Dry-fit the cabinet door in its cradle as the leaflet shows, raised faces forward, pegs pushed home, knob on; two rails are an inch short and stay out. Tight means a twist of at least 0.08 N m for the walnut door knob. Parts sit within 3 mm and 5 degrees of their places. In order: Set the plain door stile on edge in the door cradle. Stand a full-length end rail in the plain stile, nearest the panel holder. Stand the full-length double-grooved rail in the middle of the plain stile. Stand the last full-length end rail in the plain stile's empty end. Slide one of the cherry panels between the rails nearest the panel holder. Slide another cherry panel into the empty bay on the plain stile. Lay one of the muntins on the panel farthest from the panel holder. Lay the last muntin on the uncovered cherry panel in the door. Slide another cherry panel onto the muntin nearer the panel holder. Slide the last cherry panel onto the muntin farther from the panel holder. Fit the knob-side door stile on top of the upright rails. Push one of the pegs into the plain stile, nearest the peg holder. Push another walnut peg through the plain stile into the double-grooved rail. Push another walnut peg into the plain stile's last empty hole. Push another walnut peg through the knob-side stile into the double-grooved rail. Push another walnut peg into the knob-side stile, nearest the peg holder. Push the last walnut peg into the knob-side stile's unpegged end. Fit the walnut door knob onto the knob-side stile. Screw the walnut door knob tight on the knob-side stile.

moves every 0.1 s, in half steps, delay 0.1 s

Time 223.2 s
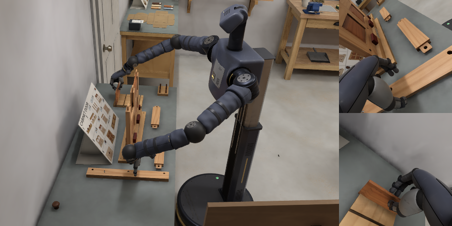C534 R426788743498600500400498503012t515533624i524561625m506559625r490540566l479539560e523710761 L472801566500600499497499400059t515490624i524417625m507416626r490460566l479461560e538718539

Rt500504500i500496500m500495500
Rt500504500i500496500m500495500
Rt500504500i500496500m500495500
Rt500499500i500495500m500500499
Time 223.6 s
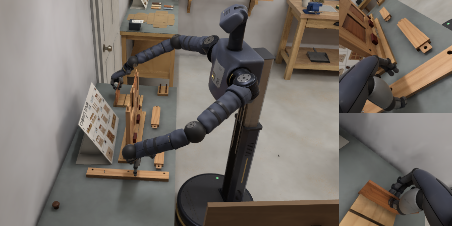C534 R426788743498600500400498503004t515536625i524556625m507554626r490540566l479539560e523710761 L472801566500600499497499400059t515490624i524417625m507416626r490460566l479461560e538718539

Rt500500499i500495500
Rt501506498i499499499m500496498
Rt501515496i498496498m499492498r500501498l500501498
Rt502522492i498493496m499489496r500500497l500500497
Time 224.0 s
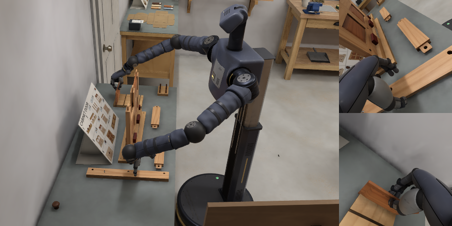C534 R426788743498600500400498503003t515537624i523554625m507554625r490540566l479539559e523710761 L472801566500600499497499400059t515490624i524417625m507416626r490460566l479461560e538718539

Rt502523492i498490496m499489495r500500497l501500497
Rm499488494r500500497l501500497
Rr500500497
Rt502521491r500500497l500500498
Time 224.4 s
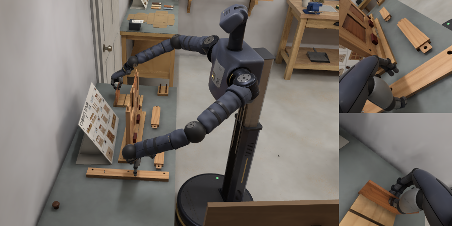C534 R426788743498600500400498503001t515538625i524554625m507554626r490540562l479539555e523710761 L472801566500600499497499400059t515490624i524417625m507416626r490460566l479461560e538718539

Ri498491496r500500497l500500498
R500496500
R500474498r500501497l500501498
R497448494
